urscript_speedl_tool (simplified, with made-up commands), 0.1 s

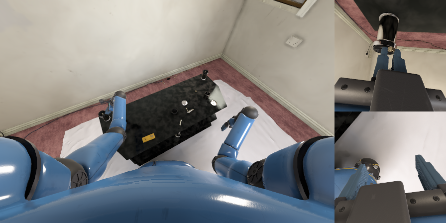R 450 748 311, 0 100 0, 100 0 0, 94. L -479 763 464, -69 71 -14, 19 0 -98, 12. Base. Head 0 58. Camera 1318, 0 85 52, 100 0 0

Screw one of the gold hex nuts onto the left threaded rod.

right: speedl(in_tool([0.000, 0.000, 0.000, 0.00, 0.00, 0.00]), a=5)
right: rq_move(0)
left: speedl(in_tool([-0.035, -0.038, 0.002, -0.09, 0.00, -0.08]), a=5)
left: rq_move(255)
set_base([0.000, 0.000, 0.00])
set_head([0.00, 0.00])
